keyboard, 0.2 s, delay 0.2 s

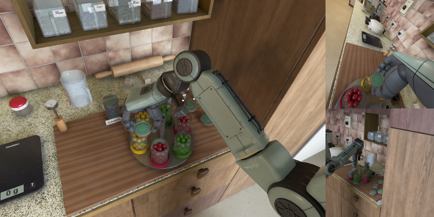R -43 517 410, 1 100 0, -99 1 16, 47, tips 19 22 149, 31 89 151, 8 89 150, -13 51 68. Base. Camera 654, 3 73 69, 100 -4 0

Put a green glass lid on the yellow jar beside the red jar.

> a1 f1 x15
